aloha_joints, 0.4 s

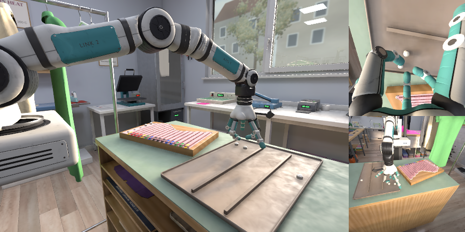R joints 11 65 49 0 66 -148, 768 -140 45, -1 0 -100, -72 69 1, 27, tips 0 -22 133, 113 -37 129, 13 17 132, -12 18 133, -112 -36 129. Torso joints 706. Base. Camera 108 -492 299, 62 75 -21, 77 -64 -2
[0.196, 1.131, 0.862, 0.001, 1.152, -2.574, 0.17, 0.000, -0.022, 0.133, 0.113, -0.037, 0.129, 0.013, 0.017, 0.132, -0.012, 0.018, 0.133, -0.112, -0.036, 0.129, 0.706, 0.000, 0.000, 0.000]

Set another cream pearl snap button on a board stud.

[0.212, 1.201, 0.809, -0.002, 1.129, -2.590, 0.17, 0.000, -0.022, 0.133, 0.113, -0.037, 0.129, 0.013, 0.017, 0.133, -0.012, 0.018, 0.132, -0.113, -0.036, 0.129, 0.706, 0.000, 0.000, 0.000]
